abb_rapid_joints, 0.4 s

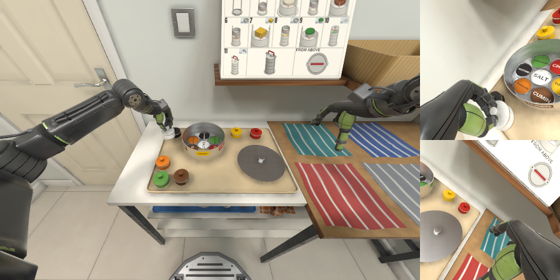R joints 60 74 -28 117 -105 93 -146, 436 -361 1000, 0 0 -100, 100 0 0, 96, tips 15 -12 123, 23 106 124, 6 106 125, -10 40 66, -21 39 60. L joints 83 44 -73 90 69 -69 25, 590 192 904, -1 1 -100, -94 34 2, 5, tips 15 -37 124, 25 -61 126, 6 -52 124, -10 -41 56, -22 -41 51. Torso joints 309. Base. Head 0 43. Camera 105 -1 1283, 73 0 -68, 0 -100 0
T_ROB_R: MoveAbsJ [60.3,74.0,-28.1,117.0,-104.9,93.1,-146.4], vmax, fine, tool0;
T_ROB_R: g_MoveTo 96.0;
T_ROB_R: Set_thumb [15.0,-12.3,123.0];
T_ROB_R: Set_index [23.2,105.5,124.3];
T_ROB_R: Set_middle [6.1,106.3,125.3];
T_ROB_R: Set_ring [-9.9,39.9,66.2];
T_ROB_R: Set_little [-21.1,38.9,59.9];
T_ROB_L: MoveAbsJ [82.8,44.3,-73.0,90.0,69.4,-69.0,25.5], vmax, fine, tool0;
T_ROB_L: g_MoveTo 5.0;
T_ROB_L: Set_thumb [14.9,-36.7,123.6];
T_ROB_L: Set_index [24.5,-61.5,125.5];
T_ROB_L: Set_middle [5.8,-51.8,123.6];
T_ROB_L: Set_ring [-10.1,-41.3,56.4];
T_ROB_L: Set_little [-21.6,-41.2,51.1];
Set_torso [309.4];
Set_base [0.0,0.0,0.0];
Set_head [0.0,43.1];

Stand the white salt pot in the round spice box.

T_ROB_R: MoveAbsJ [61.0,73.6,-28.1,116.6,-104.8,93.9,-146.6], vmax, fine, tool0;
T_ROB_R: Set_thumb [14.9,-12.0,123.1];
T_ROB_R: Set_index [23.1,105.6,124.3];
T_ROB_R: Set_middle [5.9,106.3,125.3];
T_ROB_R: Set_ring [-9.9,40.2,66.1];
T_ROB_R: Set_little [-21.4,39.1,60.1];
T_ROB_L: MoveAbsJ [87.6,41.4,-73.9,88.9,71.3,-72.2,27.4], vmax, fine, tool0;
T_ROB_L: g_MoveTo 0.0;
T_ROB_L: Set_thumb [17.8,-51.3,118.7];
T_ROB_L: Set_index [21.4,-48.4,121.5];
T_ROB_L: Set_middle [5.7,-50.1,122.7];
T_ROB_L: Set_ring [-10.5,-42.6,56.0];
T_ROB_L: Set_little [-21.5,-42.0,51.2];
Set_torso [305.8];
Set_base [-0.1,-0.1,0.0];
